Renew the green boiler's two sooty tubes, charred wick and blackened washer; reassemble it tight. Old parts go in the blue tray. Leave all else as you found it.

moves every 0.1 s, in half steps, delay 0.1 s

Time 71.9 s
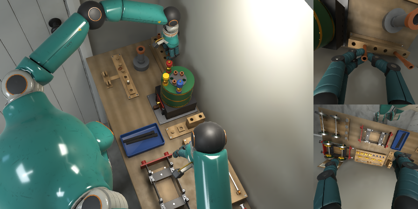C561 R527720317500600499439501579126t500425646i512574647m488574647e525690249 L515784469503600502446500584003t500511645i512490646m488492647e445705446

L501452502
L500438500
L499438498
L500434500
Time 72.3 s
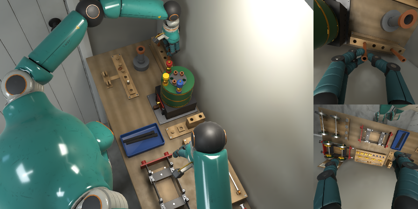C561 R527720317500600499439501579126t500425646i512574647m488574647e525690249 L515776469503600502446500584003t500511645i512490646m488492647e444701446

L500434500
L502434493
L505432484
L508428468
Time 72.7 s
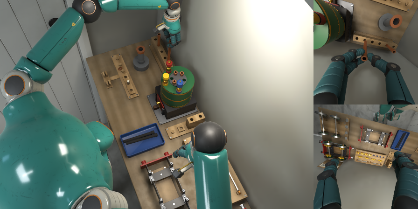C561 R527720318500600499439501579126t500425646i512574647m488574647e525690249 L515761469503600502446500584003t500511645i512490646m488492647e443694444

L513422455
L515416448
L514418446e511460461
L516428439500496500500
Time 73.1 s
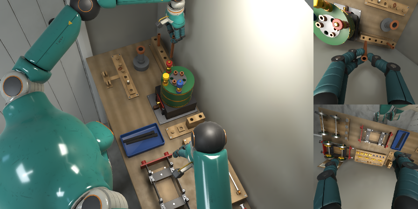C561 R527720318500600499439501579126t500425646i512574647m488574647e525690249 L517747461503600502446500584003t500511645i512490646m488492647e444686439

L520440434500492500500
L524468426498488501500
L527484424500484500500
L528496422500482500500
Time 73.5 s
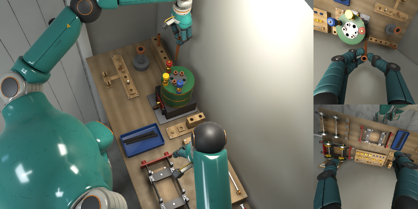C561 R527720317500600499439501579126t500425646i512574647m488574647e525689249 L521732445503600502442500581003t500511645i512490646m488492647e447680430

L525500425500482500500
L520502441499484498500
L514502459499488498500
L507502479
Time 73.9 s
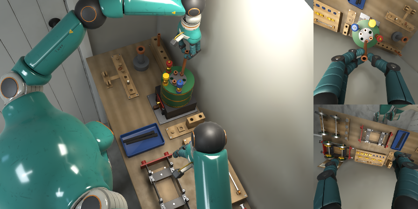C561 R527720317500600499439501579126t500425646i512574647m488574647e525689249 L526731430503600503431500573003t500511645i512490646m488492647e451678423

L502500493
hold
hold
hold
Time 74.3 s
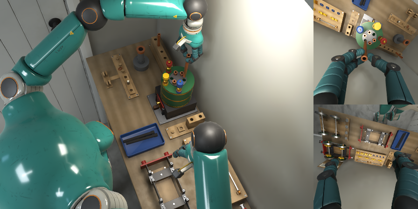C561 R527720318500600499439501579126t500425646i512574647m488574647e525689249 L527732427503600502430500571003t500511645i512490646m488492647e452678422

hold
hold
L502508499
L503518498
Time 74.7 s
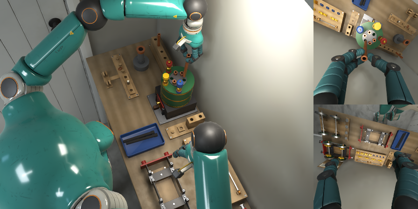C561 R527720317500600499439501579126t500425646i512574647m488574647e525689249 L527732427503600502430500571003t500511645i512490646m488492647e452678422

L504524499
L503524500
L500516500
hold
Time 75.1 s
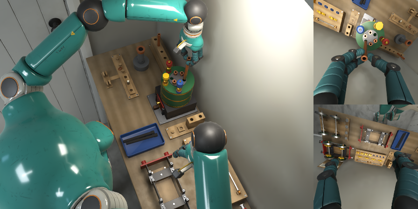C561 R527720317500600499439501579126t500425646i512574647m488574647e525689249 L528736427503600502430500571003t500511645i512490646m488492647e452680422

hold
hold
hold
hold
hold
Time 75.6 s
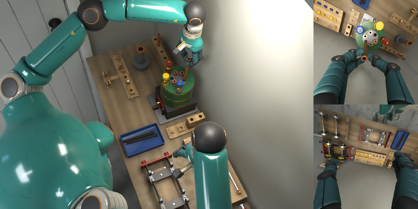C561 R527720317500600499439501579126t500425646i512574647m488574647e525689249 L528737427503600502430500571003t500511645i512490646m488492647e452680423

hold
L500500500
hold
L500502500
L500506500
L500512500
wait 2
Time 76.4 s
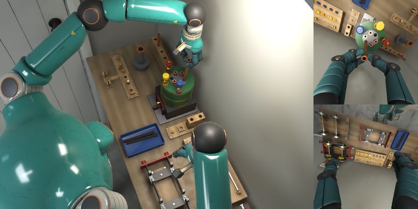C561 R527720317500600499439501579126t500425646i512574647m488574647e525689249 L528738427503600502430500571003t500511645i512490646m488492647e452680423

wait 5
L500500500
hold
hold
hold
L500500500
hold
hold
hold
Lt500494497i500505498m500505498
Lt500498499i500501499m500502499
L500502500t500501500i500499500m500499500
L497510502
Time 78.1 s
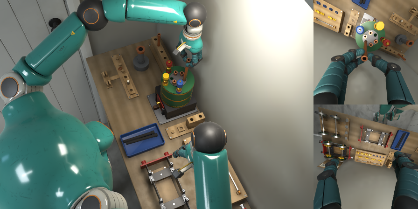C561 R527720317500600499439501579126t500425646i512574647m488574647e525689249 L528738427503600502430500571005t500512645i512489646m488491647e452680423

L494522505
L495540504498500501500
L498554501i500501500
L500564500498500504500
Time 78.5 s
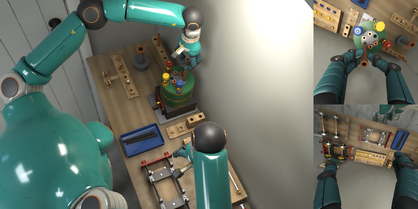C561 R527720317500600499439501579126t500425646i512574647m488574647e525689249 L527745427502600502430500571006t500512645i512488646m488490647e452681425

L500562500i500501500
L500554500498500501500
L500542500
L498532501498500501500m500498500
